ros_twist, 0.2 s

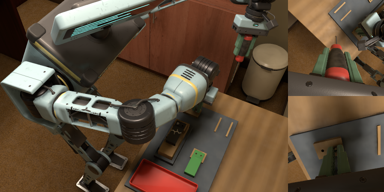R 485 78 897, 0 1 -100, 100 0 0, 7. L 562 231 1089, 0 -34 -94, -82 -54 20, 29. Base. Camera 652 -632 1821, -31 56 -77, 88 48 0

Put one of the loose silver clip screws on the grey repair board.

right_twist: {linear: {x: -0.004, y: 0.003, z: -0.012}, angular: {x: 0.00, y: 0.00, z: 0.00}}
right_gripper: {position: 0.000}
left_twist: {linear: {x: 0.000, y: 0.000, z: 0.000}, angular: {x: 0.00, y: 0.00, z: 0.00}}
left_gripper: {position: 0.000}
cmd_vel: {linear: {x: 0.000, y: 0.000}, angular: {z: 0.00}}
